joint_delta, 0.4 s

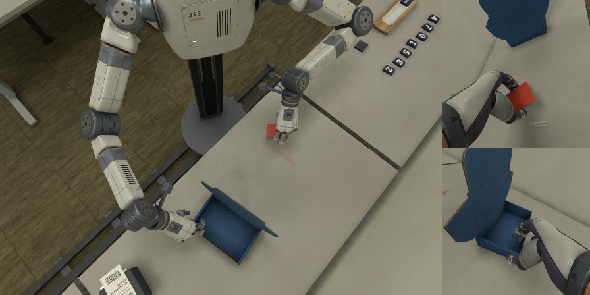R joints 45 36 -39 70 82 -66 -21, 623 -209 111, -21 26 -94, 78 62 0, 40, tips 15 20 124, 24 74 125, 6 75 125, -10 40 66, -21 39 60. L joints 18 60 -52 135 23 -64 48, 390 181 97, 0 0 -100, -93 37 0, 49, tips 15 -15 124, 23 -79 125, 6 -79 125, -10 -43 56, -22 -41 51. Torso joints 770. Base. Camera 712 -118 1013, -33 7 -94, 26 96 -2

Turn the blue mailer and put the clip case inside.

R500500500500500500500501t500500500i500500500m500500500r500500500l500500499 L508412525512428316631485t501482497i499509499m499509498r500500500l500500500 B500500500
